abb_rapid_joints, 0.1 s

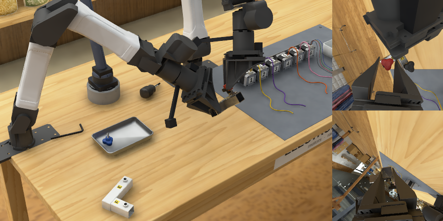R joints 60 19 108 -1 91 -59, 353 134 96, 41 70 -58, -69 -18 -70, 25. L joints 7 -17 119 47 76 65, 344 181 157, 46 -31 -83, -67 49 -55, 40. Camera 1216 -700 986, -63 49 -60, 60 80 2
T_ROB_R: MoveAbsJ [60.4,18.7,108.0,-1.0,90.8,-59.2], vmax, fine, tool0;
T_ROB_R: g_MoveTo 24.6;
T_ROB_L: MoveAbsJ [7.4,-16.6,119.2,46.9,75.7,65.4], vmax, fine, tool0;
T_ROB_L: g_MoveTo 40.3;

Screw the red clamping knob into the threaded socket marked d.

T_ROB_R: g_MoveTo 14.6;
T_ROB_L: MoveAbsJ [4.6,-27.4,134.0,32.5,71.3,86.0], vmax, fine, tool0;
T_ROB_L: g_MoveTo 40.1;
